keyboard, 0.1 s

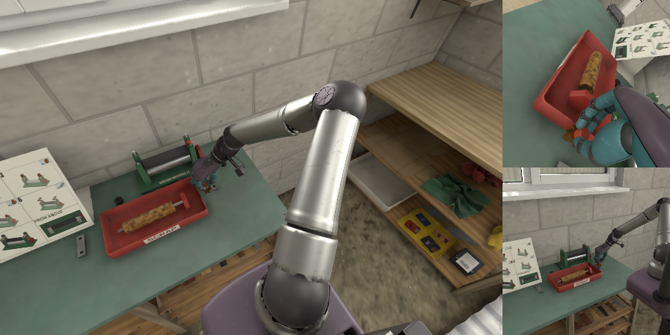R -165 718 499, -11 99 10, -89 -6 -46, 10, tips 16 34 124, 23 58 124, 6 61 125, -10 40 58, -21 40 52. Base. Camera 803, 0 78 63, 100 0 0

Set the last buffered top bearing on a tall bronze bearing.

> a21 r10 w7 x10 thumb 0 1 -1
